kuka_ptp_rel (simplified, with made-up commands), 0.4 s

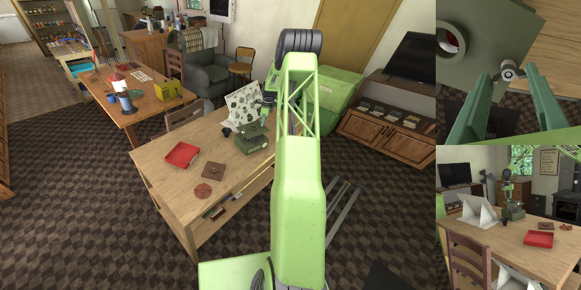R joints 16 53 82 0 44 -76, 958 -260 182, 0 0 -100, 86 -51 0, 40. Torso joints 816. Base. Head -8 43. Camera 22 183 892, 72 -10 -68, -14 -99 0

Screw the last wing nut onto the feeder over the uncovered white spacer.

PTP_REL {A1 0.00, A2 -0.02, A3 0.02, A4 0.02, A5 -0.04, A6 17.04}
GRIP(30.4)
